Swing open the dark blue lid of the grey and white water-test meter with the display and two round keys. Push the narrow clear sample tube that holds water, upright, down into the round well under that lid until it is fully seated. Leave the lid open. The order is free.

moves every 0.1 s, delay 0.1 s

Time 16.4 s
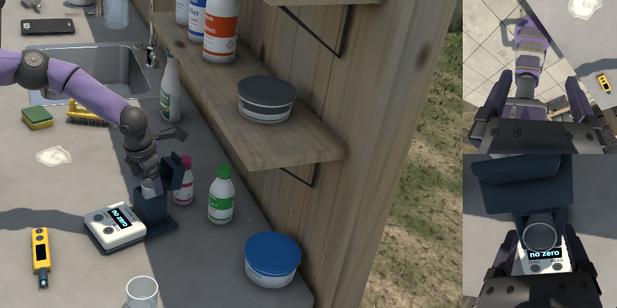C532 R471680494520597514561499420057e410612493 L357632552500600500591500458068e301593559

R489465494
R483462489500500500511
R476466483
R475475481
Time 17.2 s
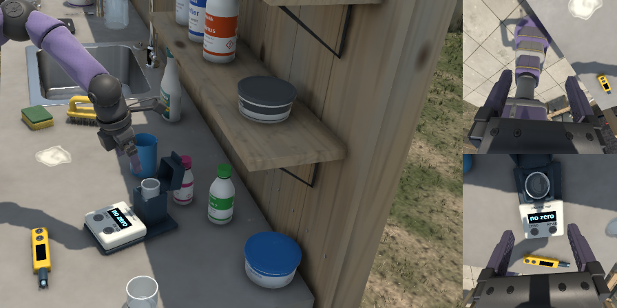C532 R460660486520597514561499420068e404589499 L357632552500600500591500458068e302593559

hold
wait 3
R498499500
hold
hold
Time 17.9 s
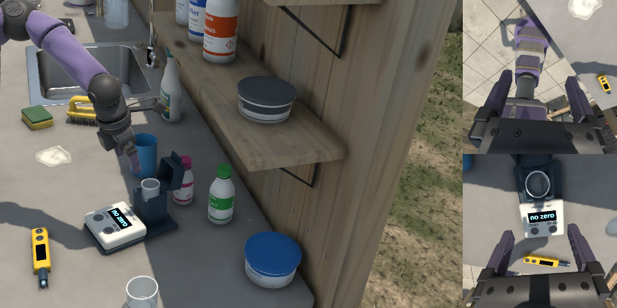C532 R460660486520597514561499420068e403589499 L357632552500600500591500458068e302593559

R498498500
hold
hold
hold
hold
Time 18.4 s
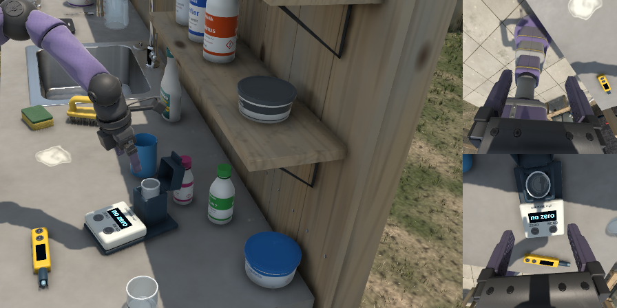C532 R460660486520597514561499420068e403589500 L357632552500600500591500458068e302593559

hold
hold
hold
hold
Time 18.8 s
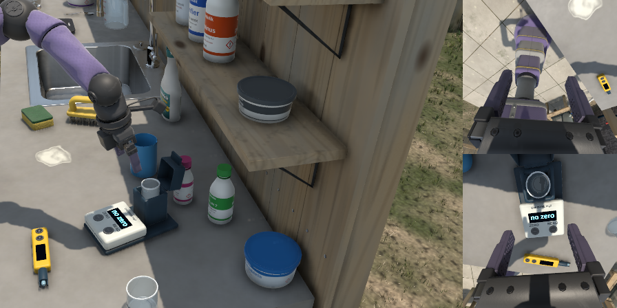C532 R460660486520597514561499420068e403589500 L357632552500600500591500458068e302593559

hold
